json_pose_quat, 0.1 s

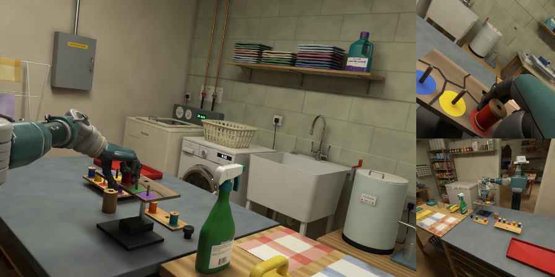R 489 -287 163, 35 -1 -94, 94 -2 35, 32, tips 15 24 124, 24 70 125, 6 70 125, -10 43 56, -22 42 51. Base. Camera -45 -1072 454, 72 68 -15, 69 -71 15
{"arm": {"position": [0.489, -0.287, 0.163], "rotation": [0.125, 0.703, 0.689, 0.123], "gripper": 0.032, "thumb": [0.015, 0.024, 0.124], "index": [0.024, 0.070, 0.125], "middle": [0.006, 0.070, 0.125], "ring": [-0.010, 0.043, 0.056], "little": [-0.022, 0.042, 0.051]}, "base": [0.000, 0.000, 0.000]}

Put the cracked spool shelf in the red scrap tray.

{"arm": {"position": [0.490, -0.286, 0.168], "rotation": [0.126, 0.703, 0.689, 0.123], "gripper": 0.017, "thumb": [0.017, 0.042, 0.119], "index": [0.023, 0.061, 0.123], "middle": [0.006, 0.061, 0.122], "little": [-0.021, 0.041, 0.051]}}
